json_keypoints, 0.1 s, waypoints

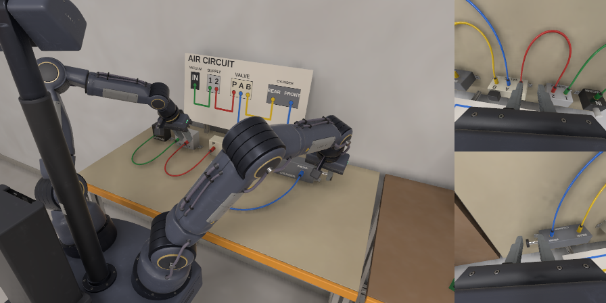R 492 -461 154, 43 9 -90, 1 100 10, 28. L 492 57 153, 44 -8 -90, 0 100 -9, 28. Base. Camera -334 -563 728, 75 40 -53, 47 -89 -1
{"right": {"points": [440.4, -471.5, 261.7, 492.1, -485.1, 151.6, 492.4, -436.9, 156.4]}, "left": {"points": [439.2, 66.1, 260.2, 491.5, 80.7, 150.5, 491.5, 32.5, 154.8]}, "base": [0.0, 0.0, 0.000]}

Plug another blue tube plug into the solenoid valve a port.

{"done": true}
